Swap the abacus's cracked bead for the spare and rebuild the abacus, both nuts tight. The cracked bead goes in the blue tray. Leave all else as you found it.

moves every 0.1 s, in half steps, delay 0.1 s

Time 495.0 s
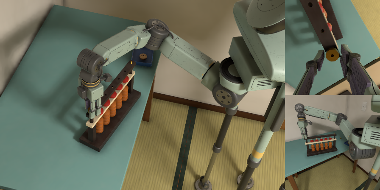C549 R474833521500600500564500423035e530797587

R500500500500500500500
hold
R500500500500500500487
hold
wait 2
R500500500500500500494
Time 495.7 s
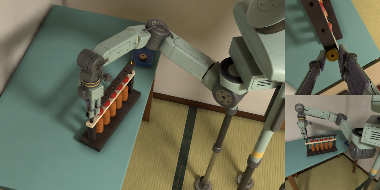C549 R474833521500600500564500423026e530797587

hold
R500500500500508500500
R500500500500546500500
R500500500500586500500
R500500500500606500500
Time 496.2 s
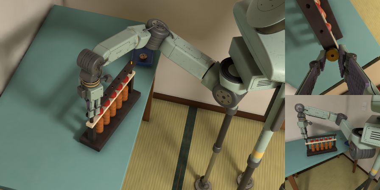C549 R474833521500600500545500411025e530795588

R500500500500610500500e510472500
R500500498500608500500
R500500498500610500500
R500500498500608500500
R500500498500610500500
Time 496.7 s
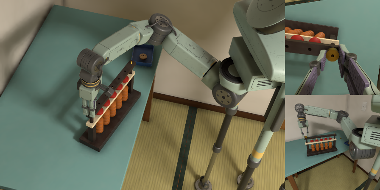C549 R474833521500600500447500415025e533789587

R500500498500608500500
R500500498500610500500
R499500496500610500500
R499500496500608500500e500496498
R499500496500608500500
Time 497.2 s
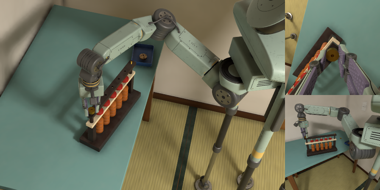C549 R474833521500600500400500492025e535783587

R499500496498610500500e498502500
R497500496498606500500e498506500
R497500496498610500500e500502500
R497500496500608500500e498506500
R497500496500610500500
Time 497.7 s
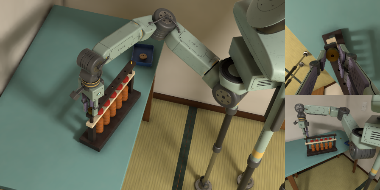C549 R474833521500600500449500586025e534784587

R497500496500610502500e500502502
R498500498500608502500e498506502
R498500498498610502500e500500500
R498500498500612502500e498506500
R498500498500610500500
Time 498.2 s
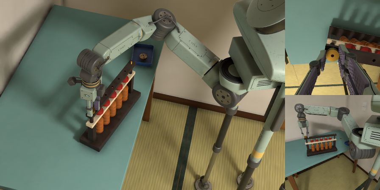C549 R474833521500600500548500588025e534784587

R498500498498608500500e500500502
R498500498500608500500e498504500
R498500500500610500500
R498500500500612500500
R498500500500602500500
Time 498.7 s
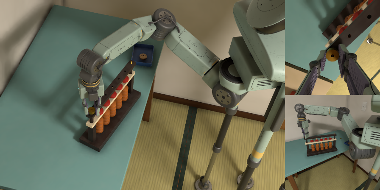C549 R474833520500600500600500506025e535781586

R498500500500564500500
R500500500500522500500
hold
hold
R500500500500454500510
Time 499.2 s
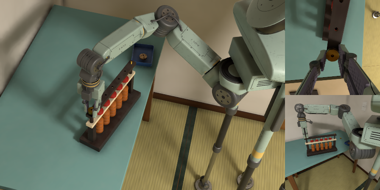C549 R474833520500600499594500467025e536779586

R500500500500410502500e487530507
R498500498500392502500
R500500500500392500500
R500500500500394500500
R500500500500394500500
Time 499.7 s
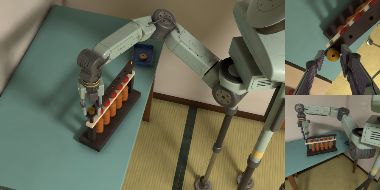C549 R474833520500600499588501547035e534786587

R500500500500392500500
R500502500500392500500
R500500500500392502500
R500500500500392502500
R500500500500394500500
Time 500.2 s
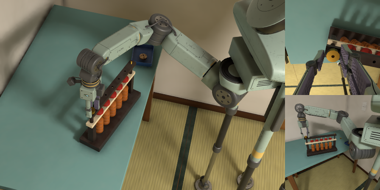C549 R474833520500600499507501600035e531792588

R500502500500392500500e498502498
R500500500500392500500
R502498500500392500500
R500500498500394500500e500498498
R498502500500392502500e504486499
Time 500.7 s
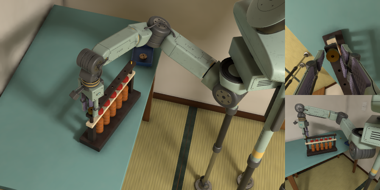C549 R474833520500600499419501559035e531794587

R500500502500392502500
R502500500500392500500e498508500
R500500500500394500500e502492498
R500500500500394500500
R500498500500394500500
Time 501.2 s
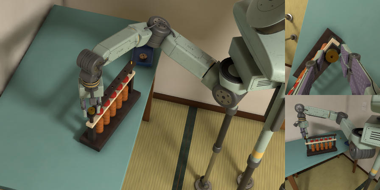C549 R474833521500600500407500463035e531793588

R500502500500394500500e502494500
R500500500500394502500
R500498500500392502500
R500500500500392500500e496506499
R498502500502402500500e504486499
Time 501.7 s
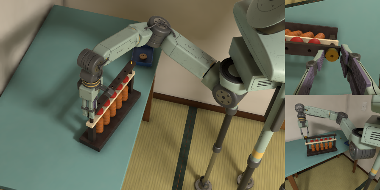C549 R474833520500600500481499402035e531794588

R500500500500438500500
R500500500500478500500
R500500500
hold
R500500500500502500480
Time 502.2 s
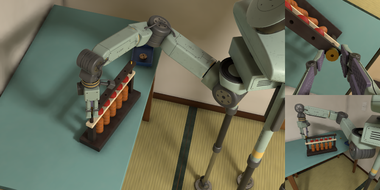C549 R474833520500600500519500402035e531793588

R500500500
hold
hold
hold
hold
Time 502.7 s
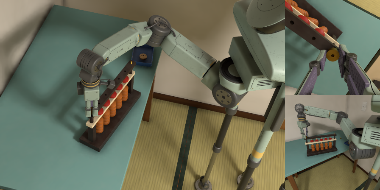C549 R474833521500600500518500402026e531793588

hold
hold
R502500498500506500500
R502500498500540500500
R502500498500578500500e508478498
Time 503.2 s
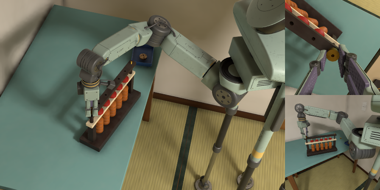C549 R474833521500600500507500400025e531792588

R502500498500598500500
R501500496500598500500
R501500496500602500500
R499500496498602500500
R499500496498600500500
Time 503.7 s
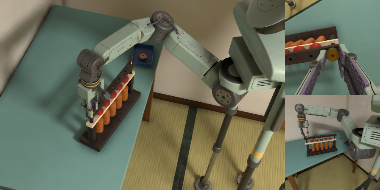C549 R474833521500600500425500434025e534786587

R499500496498600500500e504488497
R499500496498602500500e500498500
R499500496500602500500
R497500496500600500500e500498498
R497500496498600500500e498506500
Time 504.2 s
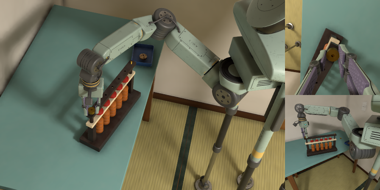C549 R474833521501600500402500522025e534784587

R497500496498600500500
R497500496498602502500e498504500
R497500496500600502500
R495500497500598500500e500498500
R496500499500600500500e496510503
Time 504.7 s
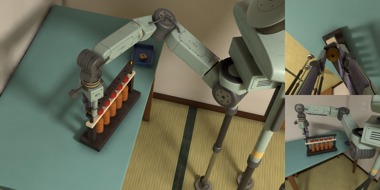C549 R474833521501600500458500591025e535783587

R496500499500602502500
R496500499500602502500e504492499
R498500498500600502500e498506502
R498500500500592502500
R498500500500578500500
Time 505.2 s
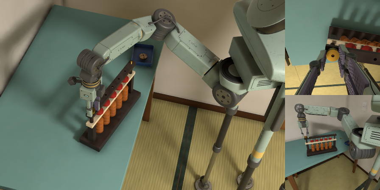C549 R474833520500600500546500589025e534784587

R498500500500570500500e502494498
R498500500500560500500e496512503
R498500500500548500500
R498500500500540500500
R498500500500530500500e500498498
